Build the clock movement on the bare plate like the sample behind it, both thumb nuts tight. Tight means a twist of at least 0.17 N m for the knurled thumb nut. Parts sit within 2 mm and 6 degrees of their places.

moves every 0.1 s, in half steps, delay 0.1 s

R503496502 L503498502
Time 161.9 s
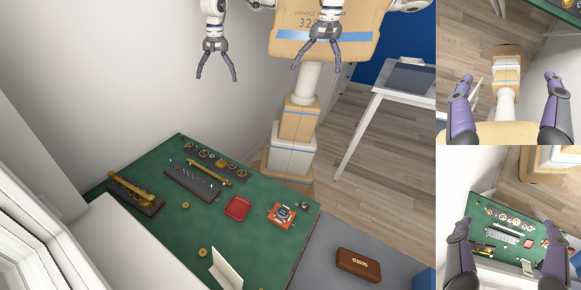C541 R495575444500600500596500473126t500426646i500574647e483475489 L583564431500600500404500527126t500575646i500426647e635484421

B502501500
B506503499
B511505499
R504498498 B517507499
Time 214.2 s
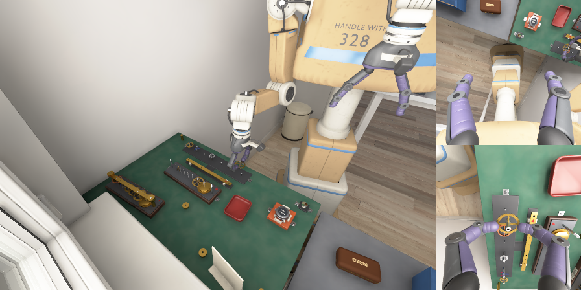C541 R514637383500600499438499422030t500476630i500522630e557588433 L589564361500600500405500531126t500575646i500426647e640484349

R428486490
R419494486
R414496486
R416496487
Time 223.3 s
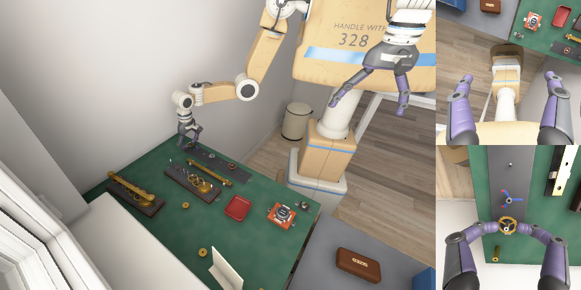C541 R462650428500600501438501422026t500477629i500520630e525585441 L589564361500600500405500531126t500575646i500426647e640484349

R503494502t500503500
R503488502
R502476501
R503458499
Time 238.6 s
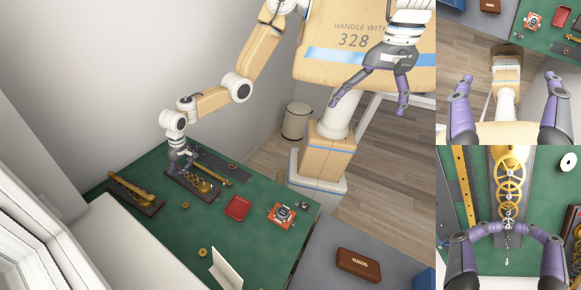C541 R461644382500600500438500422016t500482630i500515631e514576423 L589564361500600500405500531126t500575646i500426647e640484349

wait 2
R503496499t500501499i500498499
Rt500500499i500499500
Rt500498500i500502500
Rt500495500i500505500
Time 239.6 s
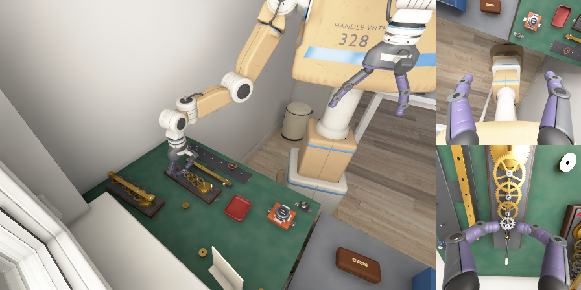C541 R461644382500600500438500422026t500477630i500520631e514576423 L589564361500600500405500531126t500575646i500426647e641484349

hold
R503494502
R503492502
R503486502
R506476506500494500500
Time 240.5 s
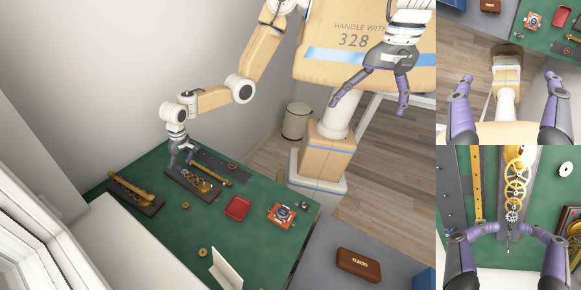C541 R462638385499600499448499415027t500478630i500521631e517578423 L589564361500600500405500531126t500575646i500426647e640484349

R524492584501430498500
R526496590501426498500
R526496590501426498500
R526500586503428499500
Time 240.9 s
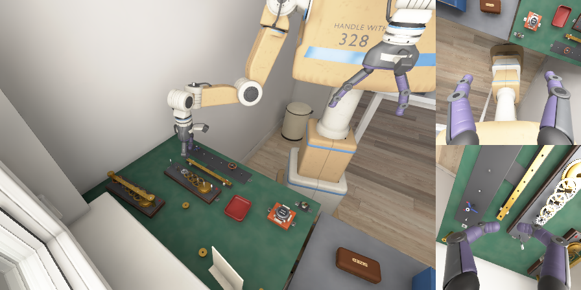C541 R466636402499600499495499400027t500478630i500521631e525582425 L589564361500600500405500531126t500575646i500426647e640484349

R524506574503432499500
R519516560503442499500
R513530539501462498500
R508534521500480500500
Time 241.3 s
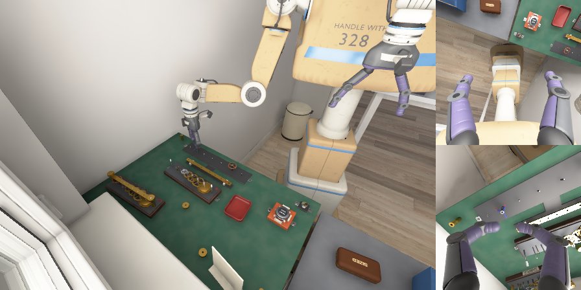C541 R470638418499600500544500410027t500478630i500521631e530584426 L589564361500600500405500531126t500575646i500426647e640484349

R504532509
R502524504
R503514502500500500500
R504504500
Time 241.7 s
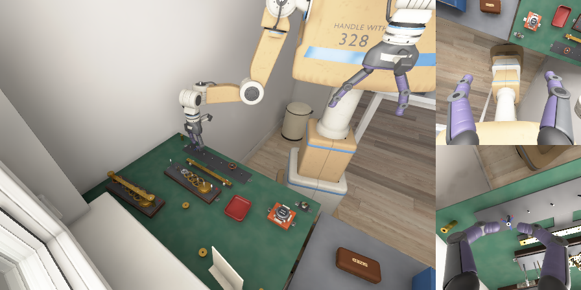C541 R471646421500600500551500414027t500478630i500521631e529585434 L589564361500600500405500531126t500575646i500426647e640484349

hold
R502498501
hold
hold
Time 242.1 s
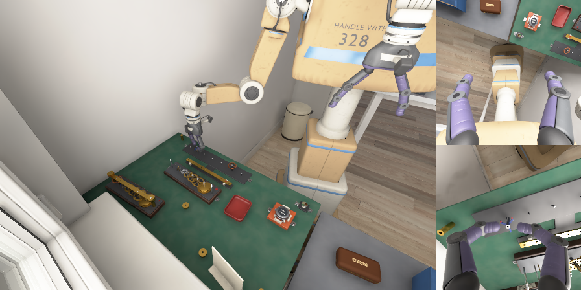C541 R471647421500600500552500414027t500478630i500521631e529586436 L589564361500600500405500531126t500575646i500426647e640484349

R502494501500504500500t500505500i500495500
R503494499500508500500
R503494499t500504500i500495500
R502496501500502500500t500503500i500495500
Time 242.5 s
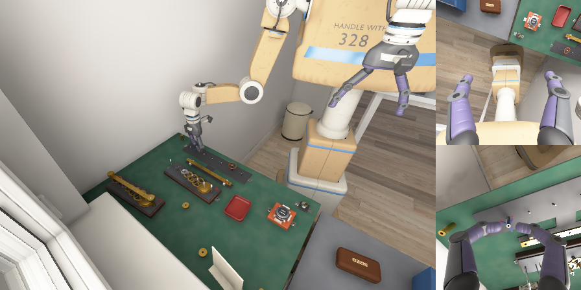C541 R471647421500600500549500413020t500482630i500518631e529585436 L589564361500600500405500531126t500575646i500426647e640484349

Ri500495500
Rt500503500i500495500
Rt500503500i500495500
Rt500504500i500495500
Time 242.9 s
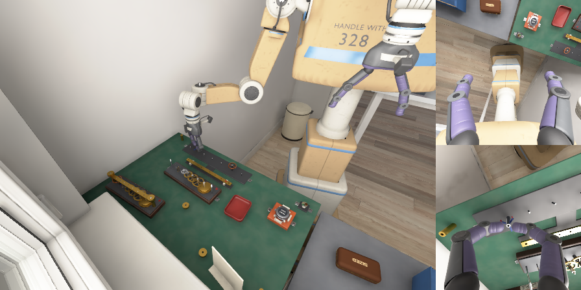C541 R470647421500600500548500412011t500485630i500512631e529585436 L589564361500600500405500531126t500575646i500426647e640484349

Rt500504500i500495500
Rt500504500i500495500
Rt500500499i500498498
Rt500501498i500495496
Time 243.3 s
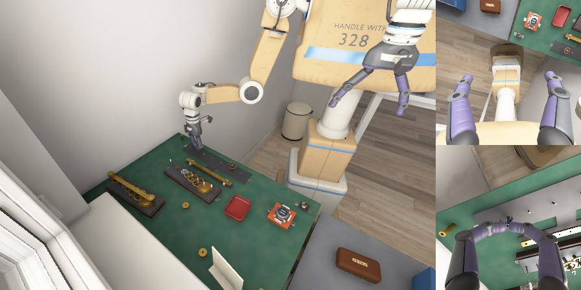C541 R470647421500600500548500412003t500489630i500508632e529585436 L589564361500600500405500531126t500575646i500426647e640484349

hold
R502494501t500503499i500495498
R502486501t500503499
R503478499499500502500
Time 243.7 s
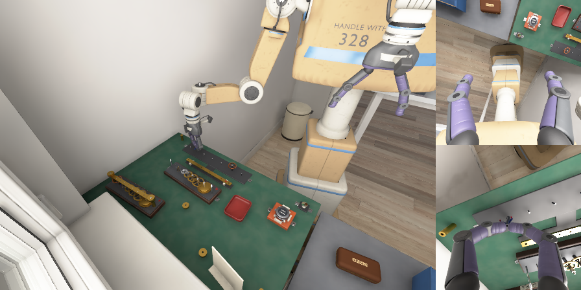C541 R470647420500600500548500412002t500488629i500507630e529585435 L589564361500600500405500531126t500575646i500426647e640484349

R503460499t500503498
R502444501496502502500t500504498
R500438496495510504500
R499440487495522504500
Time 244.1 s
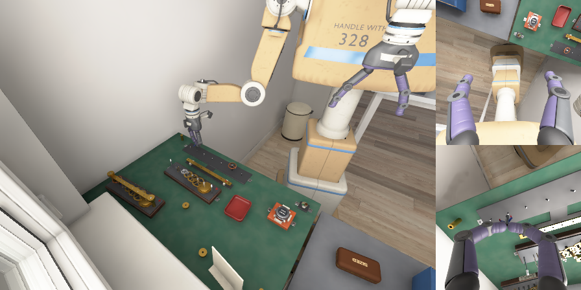C541 R470639420499600498548499412001t500489630i500507630e530584426 L589564361500600500405500531126t500575646i500426647e640484349

R494454472496542502500
R487472461498558499500
R480484447500570496500
R478492438504574493500
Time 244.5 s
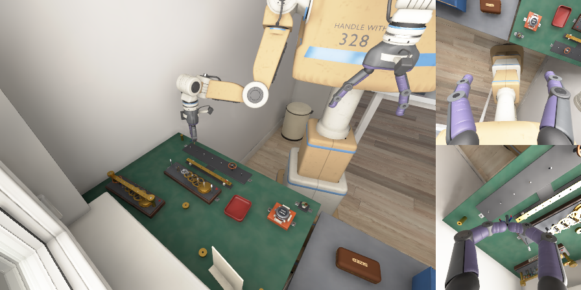C541 R468630414496600496520497402001t500489630i500507631e531582419 L589564361500600500405500531126t500575646i500426647e640484349

R477496436504576493500
R477498436502576497500
R477496433500578500500
R477498436499576502500
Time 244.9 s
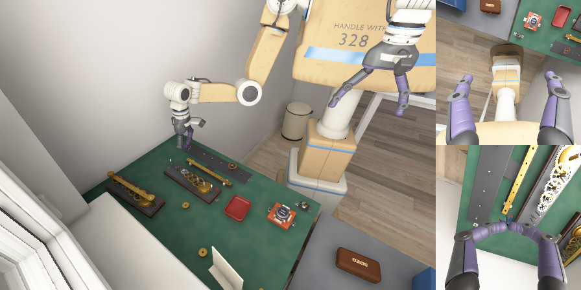C541 R463630400500600500464500407001t500489630i500507631e523581422 L589564361500600500405500531126t500575646i500426647e640484349

R481504445499574502500
R484508454499566502500
R490510467499550502500
R494508480499530502500
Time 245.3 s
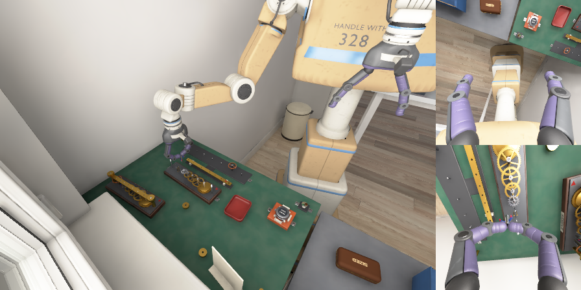C541 R459631389501600501424501435001t500489630i500507631e515577422 L589564361500600500405500531126t500575646i500426647e641484349

R498502492496514502500
hold
hold
hold
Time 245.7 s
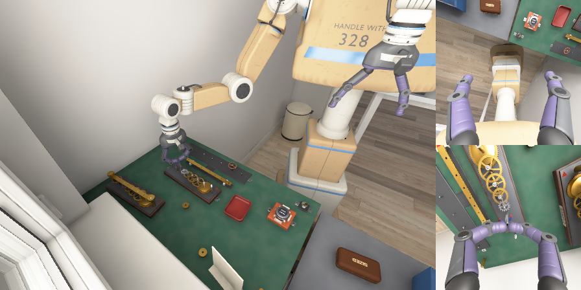C541 R457633385500600500412500452001t500489630i500507631e514576421 L589564361500600500405500531126t500575646i500426647e641484349

hold
R502496501
hold
R501498503
R502502501
R502502501
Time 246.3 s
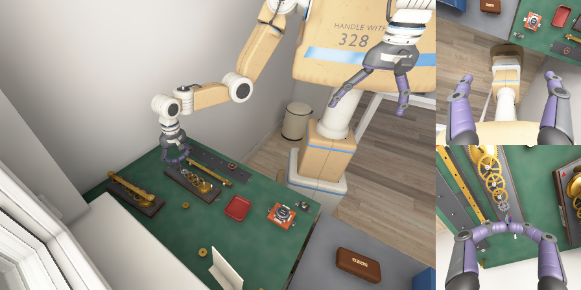C541 R457633385500600500413500451001t500489630i500507631e514576421 L589564361500600500405500531126t500575646i500426647e640484349

R502502501
R503502502
R503502502
hold
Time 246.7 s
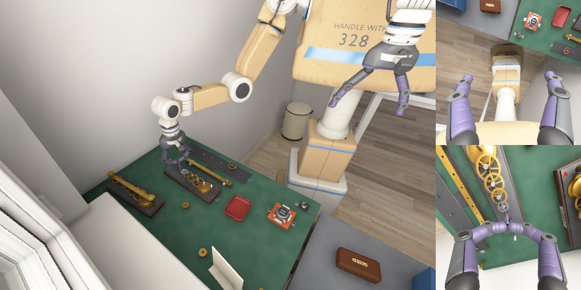C541 R457635385500600500413500451001t500489630i500507631e514576422 L589564361500600500405500531126t500575646i500426647e641484349

hold
hold
hold
R508496503
hold
